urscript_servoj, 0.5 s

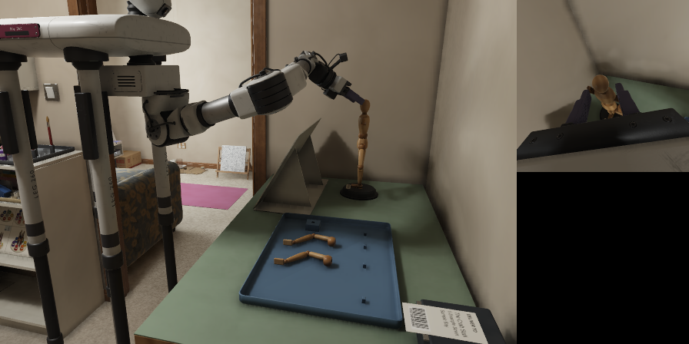R joints 22 106 -75 108 59 -70 -112, 766 355 356, 73 43 -53, 48 -88 -4, 45. Torso joints 669. Base. Camera 786 -991 477, -25 93 -28, 96 26 -1
servoj([0.3773, 1.8529, -1.3082, 1.8880, 1.0323, -1.2239, -1.9476])
rq_move(150)
set_torso([0.669])
set_base([0.000, 0.000, 0.0000])

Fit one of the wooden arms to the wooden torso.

servoj([0.6861, 1.7460, -1.2988, 2.1957, 0.7550, -1.0759, -1.8860])
